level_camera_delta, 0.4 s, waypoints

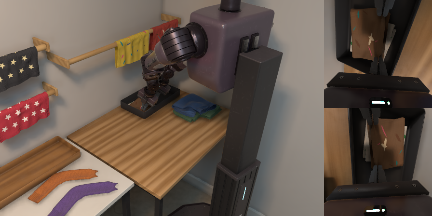R -18 981 1621, -35 93 8, -81 -34 47, 2. L -81 982 1512, -25 93 25, 81 35 -47, 3. Base. Camera 1822, 1 54 84, 100 -3 0

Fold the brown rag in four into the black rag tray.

R503499498500500500498 L502500499500500500497 B500500500
